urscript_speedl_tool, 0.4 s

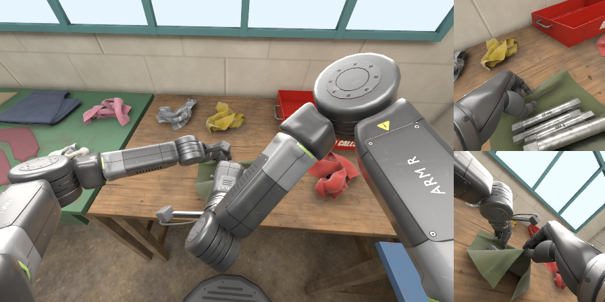R 2 432 285, 11 84 53, 17 -55 82, 0, tips 14 41 125, 21 51 126, 4 50 126, -13 47 121, -27 49 109. L 6 564 431, 42 91 -9, -19 -1 -98, 5, tips 16 -32 123, 16 -62 124, 6 -43 68, -10 -40 60, -22 -40 55. Base. Head 4 46. Camera 1378, 0 75 66, 100 0 0

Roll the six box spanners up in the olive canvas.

speedl(in_tool([0.000, 0.000, 0.000, 0.00, 0.00, 0.00]), a=5) # right
rq_move(255) # right
set_thumb([0.000, 0.000, 0.000]) # right
set_index([0.000, 0.000, 0.000]) # right
set_middle([0.000, 0.000, 0.000]) # right
set_ring([0.000, 0.000, 0.000]) # right
set_little([0.000, 0.000, 0.000]) # right
speedl(in_tool([0.000, 0.008, 0.000, 0.01, 0.01, 0.00]), a=5) # left
rq_move(255) # left
set_thumb([0.001, -0.030, -0.007]) # left
set_index([0.002, 0.021, -0.006]) # left
set_middle([0.000, -0.002, 0.006]) # left
set_ring([0.000, 0.001, 0.007]) # left
set_little([0.002, 0.003, 0.004]) # left
set_base([0.000, 0.000, 0.000])
set_head([0.00, 0.00])
